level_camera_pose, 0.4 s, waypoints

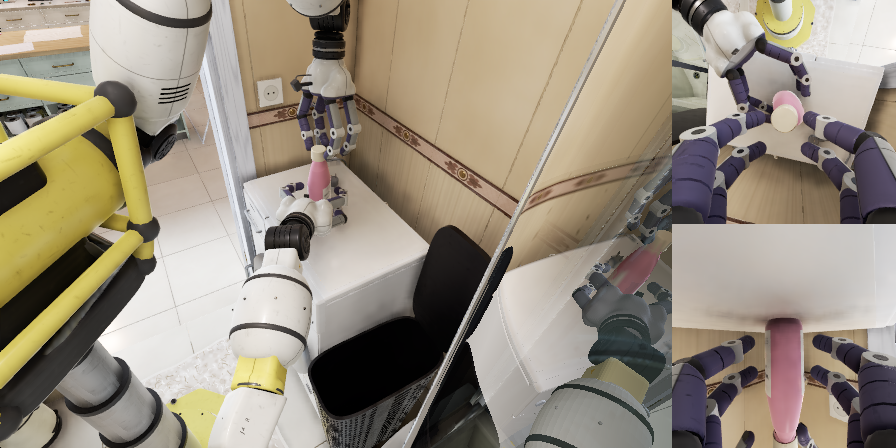R -43 674 866, 16 33 93, -99 0 17, 95, tips 30 -60 235, 29 60 234, -29 60 234, -29 -60 234. L -17 512 907, -2 99 -15, -63 10 77, 61, tips 29 44 235, 29 -43 234, -29 -43 234, -29 43 234. Camera 1592, 1 67 74, 100 -2 0
R489669467516533593401500517095t500500500i500500500m500500500r500500500 L496628477498599485437510577061t500500500i500500500m500500500r500500500

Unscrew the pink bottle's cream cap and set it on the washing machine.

R490669469517533593402500518095 L496630477499599486437510577062
